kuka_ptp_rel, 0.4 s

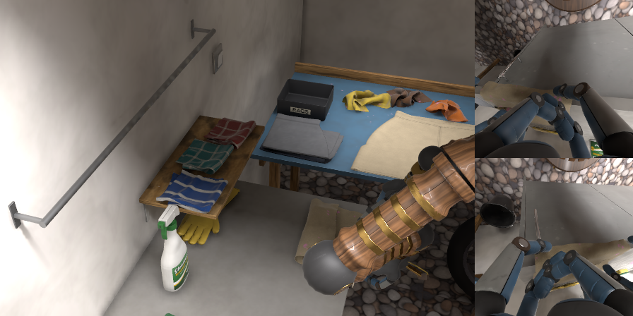R joints -40 -51 18 120 19 -41 -27, 314 -254 912, 43 24 -87, 56 69 46, 96, tips 0 -20 177, -25 0 112, 0 96 179, 17 0 145. L joints 28 50 -146 114 -3 -72 76, 319 -40 913, 40 -25 -88, -52 73 -44, 82, tips 0 12 177, -25 0 112, 0 -90 179, 17 0 144. Torso joints 666. Base. Camera 279 1205 2206, 27 -76 -59, -95 -32 -1

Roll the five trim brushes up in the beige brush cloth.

R: PTP_REL {A1 -0.34, A2 0.68, A3 0.03, A4 -0.60, A5 -0.48, A6 -0.93, A7 -0.11}
R: GRIP(89.6)
R: SET_middle({middle_x 0.0, middle_y -4.4, middle_z 0.0})
L: PTP_REL {A1 -0.47, A2 -0.30, A3 0.58, A4 -0.76, A5 1.34, A6 0.07, A7 -0.71}
L: GRIP(82.0)
